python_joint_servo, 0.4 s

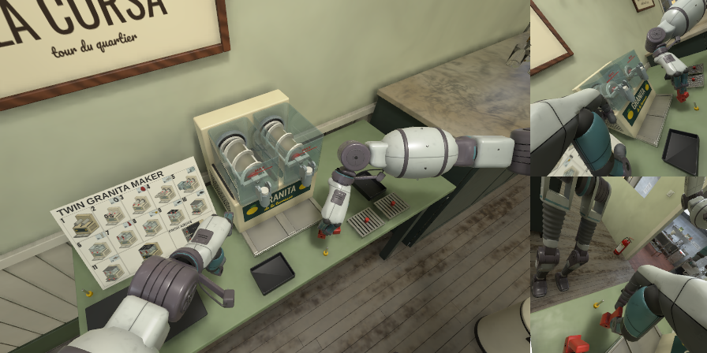R joints 52 44 -70 105 91 -67 -81, 481 -75 111, 11 8 -99, -58 81 0, 7, tips 21 37 153, 24 73 154, 9 55 79. L joints 24 76 -39 128 56 -30 12, 509 252 254, 18 -17 -97, -74 63 -25, 28, tips 24 -24 133, 25 -92 135, 8 -54 92. Torso joints 560. Base. Camera 189 301 869, 58 -31 -75, -50 -87 -2
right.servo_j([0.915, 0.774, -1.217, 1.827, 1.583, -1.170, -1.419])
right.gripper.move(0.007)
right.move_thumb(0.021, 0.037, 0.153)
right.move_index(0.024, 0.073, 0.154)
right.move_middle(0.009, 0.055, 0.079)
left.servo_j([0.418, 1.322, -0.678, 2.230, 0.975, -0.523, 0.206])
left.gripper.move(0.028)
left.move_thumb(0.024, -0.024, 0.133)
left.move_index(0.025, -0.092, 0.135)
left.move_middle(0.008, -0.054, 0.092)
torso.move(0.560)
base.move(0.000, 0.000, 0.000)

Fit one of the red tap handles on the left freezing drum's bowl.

right.servo_j([0.962, 0.763, -1.205, 1.873, 1.560, -1.147, -1.250])
right.gripper.move(0.000)
right.move_thumb(0.023, 0.057, 0.146)
right.move_index(0.027, 0.054, 0.147)
left.servo_j([0.418, 1.324, -0.677, 2.231, 0.976, -0.522, 0.206])
left.gripper.move(0.029)
left.move_index(0.025, -0.092, 0.134)
